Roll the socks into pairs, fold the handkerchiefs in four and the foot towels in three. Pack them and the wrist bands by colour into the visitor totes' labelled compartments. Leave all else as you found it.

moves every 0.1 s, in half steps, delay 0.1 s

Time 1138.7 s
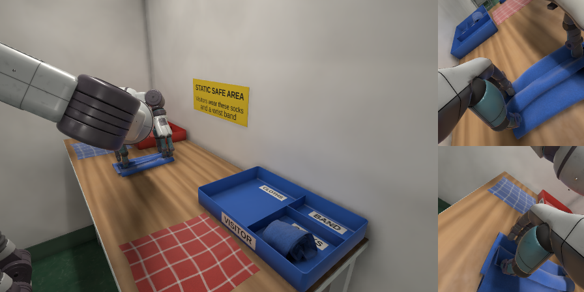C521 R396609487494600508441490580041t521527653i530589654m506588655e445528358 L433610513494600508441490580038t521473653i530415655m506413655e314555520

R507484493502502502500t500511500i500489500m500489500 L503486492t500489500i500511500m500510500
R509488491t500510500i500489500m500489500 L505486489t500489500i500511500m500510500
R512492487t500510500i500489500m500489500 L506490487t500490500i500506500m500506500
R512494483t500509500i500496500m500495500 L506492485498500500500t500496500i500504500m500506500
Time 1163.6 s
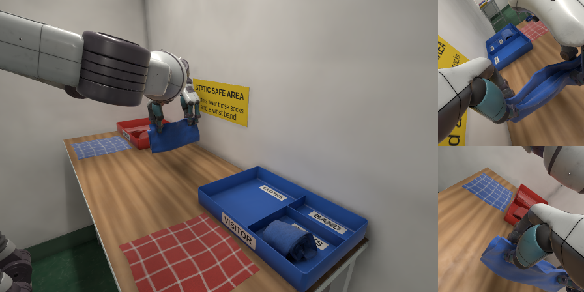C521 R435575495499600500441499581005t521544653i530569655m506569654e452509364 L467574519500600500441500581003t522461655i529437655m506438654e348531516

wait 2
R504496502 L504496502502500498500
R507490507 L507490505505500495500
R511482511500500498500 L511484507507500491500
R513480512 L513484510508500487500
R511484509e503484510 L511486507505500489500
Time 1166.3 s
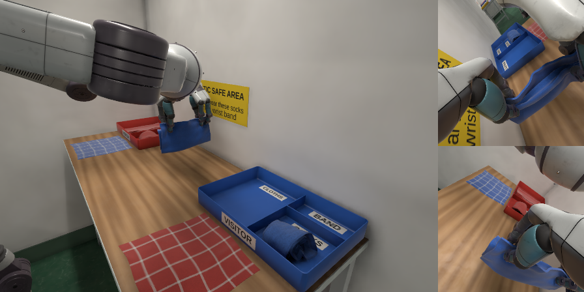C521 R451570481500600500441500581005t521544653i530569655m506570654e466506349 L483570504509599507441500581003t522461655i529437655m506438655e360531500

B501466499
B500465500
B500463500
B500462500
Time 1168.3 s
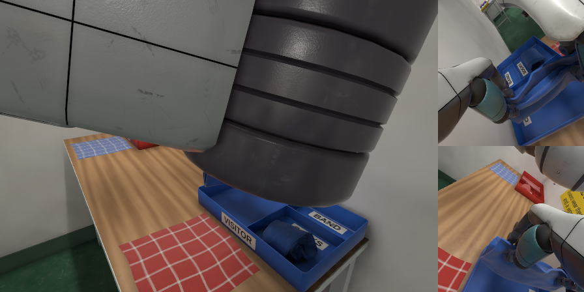C521 R500570414500600500442500582005t521544653i530569655m506570654e514506282 L533570438509599507442500581003t522461655i529437655m506438655e409531434

B500469500
B500471499
B500472499
B500474499
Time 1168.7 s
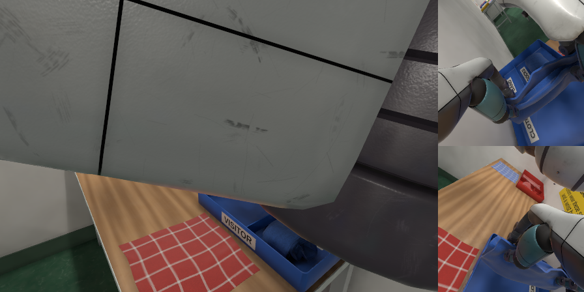C521 R508570404500600500442500582005t521544653i530569655m506570654e521506272 L540570427509599507442500581003t522461655i529437655m506438655e417531424

B500477500
B501480500
B501482500
B500484500
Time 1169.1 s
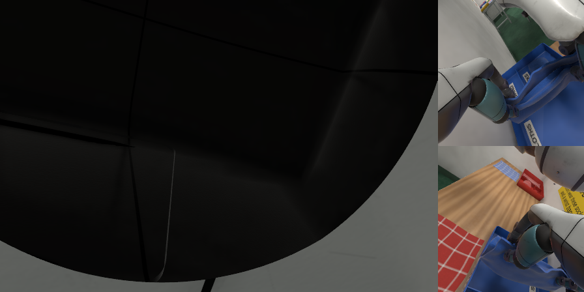C521 R513570396500600500442500582005t521544653i530569655m506570654e526506265 L546570419509599507442500582003t522461655i529437655m506438655e422531417

B500487500
B500490500
B500493500
B500495500
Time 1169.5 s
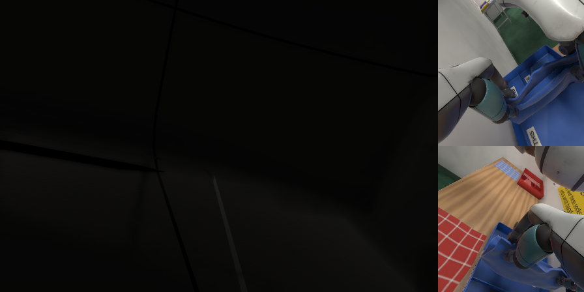C521 R516570392500600500442500582005t521544653i530569655m506570654e529506261 L549570415509599507442500582003t522461655i529437655m506438655e425531413

hold
hold
hold
hold
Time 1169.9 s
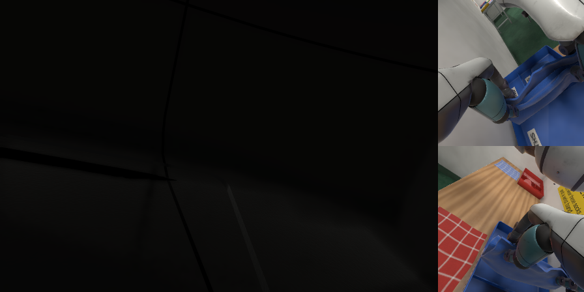C521 R517570392500600500442500582005t521544653i530569655m506570654e529506261 L549570415509599507442500582003t522461655i529437655m506438655e425531413

hold
hold
hold
R504502502 L504500502
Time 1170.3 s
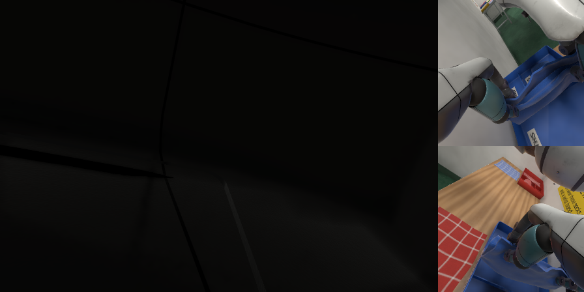C521 R517570392500600500442500582005t521544653i530569655m506570654e529506261 L549570415509599507442500582003t522461655i529437655m506437655e425531413

R509504505500500498500 L507502507
R513516508 L513514510
R513526510500498500500 L513528510
R513536510 L513536510500498500500
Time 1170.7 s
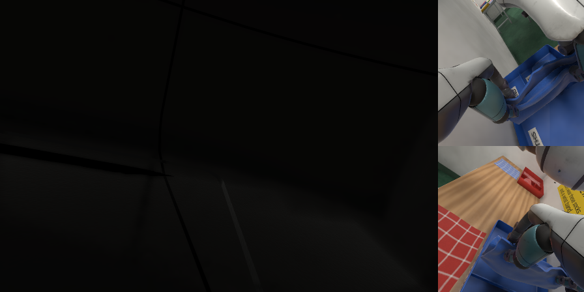C521 R519572393501600500442500582005t521544653i530569655m506569654e529508263 L551572416509599506442500582003t522461655i529437655m506437655e428530411

R515536508 L513536512
R511536507 L511534509
R505538507500500498500 L507536507500500498500
R501538506498498498500e494510515 L503538506498500498500
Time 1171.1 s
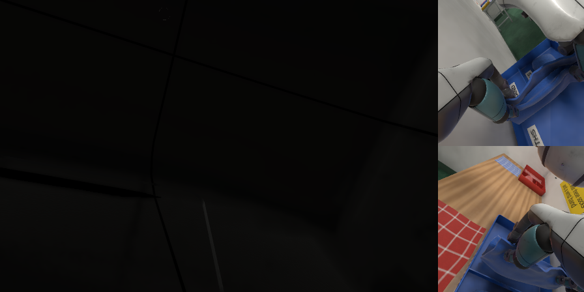C521 R521580395500600500442500581005t521544653i530569655m506569654e527512266 L554580418509599506441500581003t522461655i529437655m506437655e430530409

R499540506 L499540508498500498500
R497538510496500498500 L497540510498500496500
R493540509497500496500 L493540509498500496500i499524489
R488534515497500496500 L490536513496500498500
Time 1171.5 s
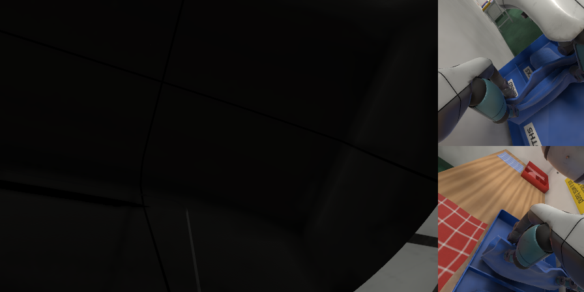C521 R521588396502600498441503581005t521544653i530569655m506569654e525515270 L554588420511599505441503581004t522461655i529437655m506437655e430533407

R488532515497500496500 L488530519496500498500
R483530520496500498500 L485530520497502496500m501512494
R483532522496500498500 L483532522497502496500
R481530524497500496500e490504533 L483530524496500498500
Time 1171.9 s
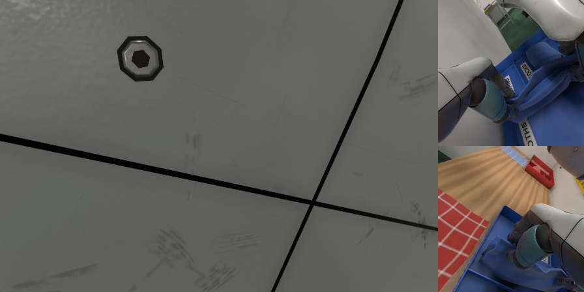C521 R519595400504600495441506581005t521544653i530569655m506569654e523518275 L551595423513599502442506581004t522461655i530436655m507437655e429534407

R481528526497500496500e490500535 L483528526496500498500
R483526524497500496500 L481528526496500498500
R479528524495500495500 L479530526494500497500
R481528526495500495500 L481528526495502495500
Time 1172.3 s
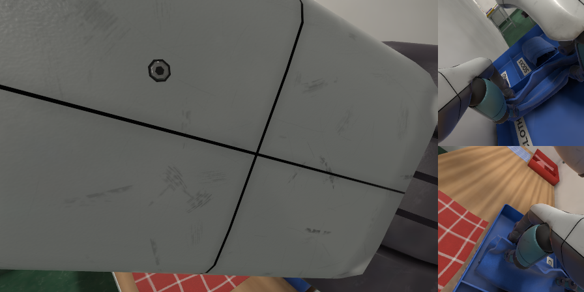C521 R515601405507599492441510580005t521544653i530568655m506569654e521518283 L547601428515599498442510581004t522461655i530436655m508437655e428535407

R480524528497500496500 L483524526497502496500
R483524524496500498500 L483524524498500498500
R483520520496500498500 L485520520496500498500
R488514517 L488514517
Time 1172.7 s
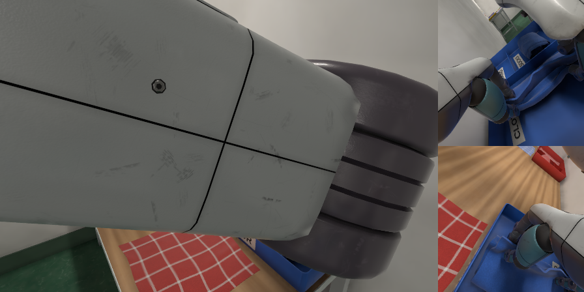C521 R511607410509599489441514580005t521544653i530568655m506569654e517520290 L544607433518598495443514581004t522461655i530436655m508437655e428534408

R491510511 L492510513
L495508507
R498502502
hold
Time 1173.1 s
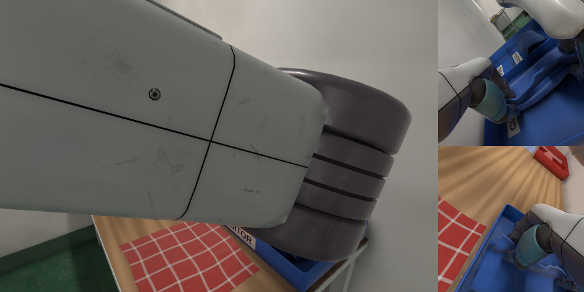C521 R510608412510599488442515580005t521544653i530568655m506569654e516521292 L542609436518598494443515581004t522460655i530436655m508437655e428533408

hold
hold
hold
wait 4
R498504502498502500500 L498498502
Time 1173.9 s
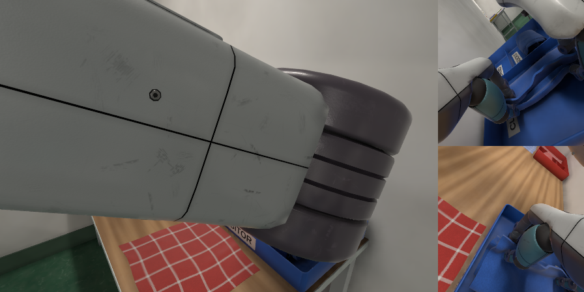C521 R510608412510599488442515580005t521544653i530568655m506569654e516521292 L542608436518598494443515581004t522460655i530436655m508437655e428533408

R496508502 L498498504
R494510503 L497500506
R496510503 L497500506
L500498504
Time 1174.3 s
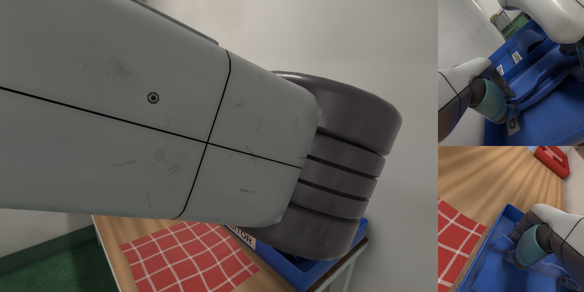C521 R509610413510599487442516580005t521544653i530568655m506569654e515522293 L542608436518598494443515581004t522460655i530436655m508437655e428533408

hold
hold
hold
hold
R498500502t503527489i499483493m500493496 L500500504t502467488i499519492m499508495
